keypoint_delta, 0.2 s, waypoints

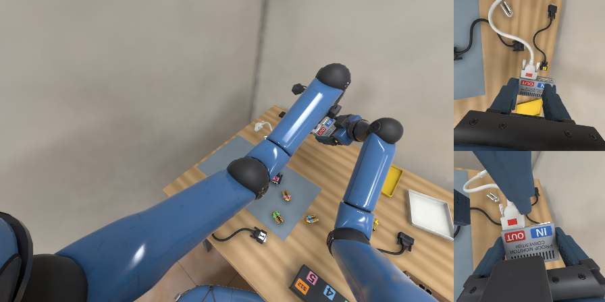R 385 507 551, -17 65 74, 67 -47 57, 89. L 320 440 533, 28 87 40, 67 -48 57, 49. Base. Camera 688, 0 75 66, 100 0 0

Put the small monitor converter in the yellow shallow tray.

R518494494508499502495509491 L501489500511491510484508489 B500500500
